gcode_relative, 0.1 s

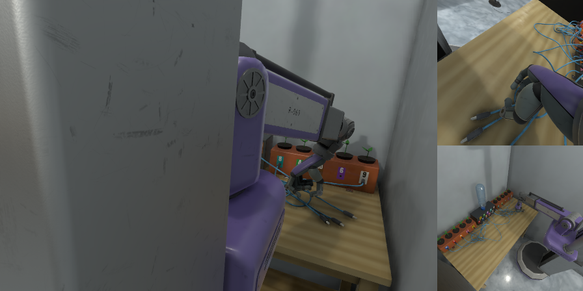R 541 -134 48, -20 -25 -95, -2 97 -25, 8, tips 17 29 104, 18 68 106, 6 37 87, -9 32 79, -18 33 71. Base. Camera -294 -174 444, 89 35 -30, 38 -92 5

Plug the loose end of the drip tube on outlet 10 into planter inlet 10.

G91 G1 X7.0 Y-13.8 Z1.0 A-0.1 B1.6 C7.5 S8.3
